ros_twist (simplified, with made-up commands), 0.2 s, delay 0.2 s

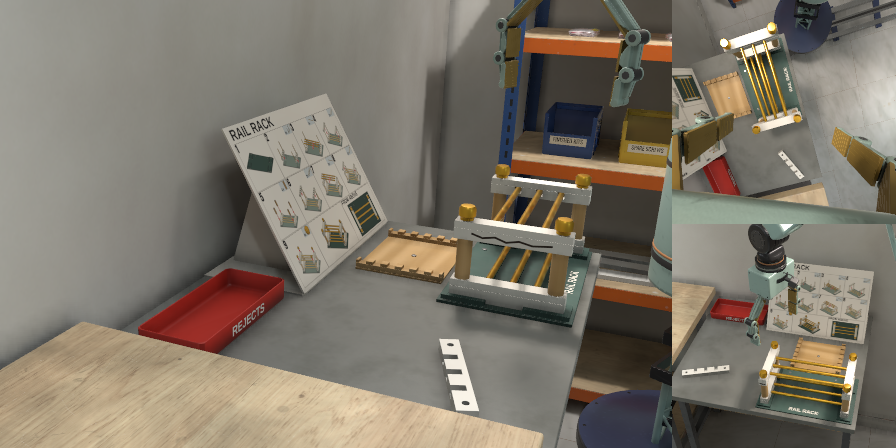R 654 -62 1141, -1 -1 -100, 0 100 -1, 176. Base. Camera 1677 539 1316, -65 -69 -32, -73 68 3

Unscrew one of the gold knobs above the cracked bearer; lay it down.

twist: {linear: {x: 0.000, y: 0.000, z: 0.000}, angular: {x: 0.00, y: 0.00, z: 0.00}}
gripper: {position: 0.176}
cmd_vel: {linear: {x: 0.011, y: -0.032}, angular: {z: 0.10}}
